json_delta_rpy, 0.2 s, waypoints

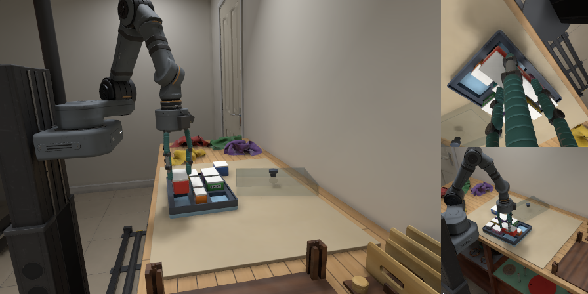R 353 -108 131, 0 -1 -100, -100 -4 0, 65. Base. Camera 356 -935 396, 17 96 -23, 98 -18 -3

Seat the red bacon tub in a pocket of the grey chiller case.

{"arm": {"position": {"x": 1.1, "y": 0.8, "z": -8.0}, "rotation": {"roll": 0.0, "pitch": 0.0, "yaw": 0.1}, "grip": 0.46}}
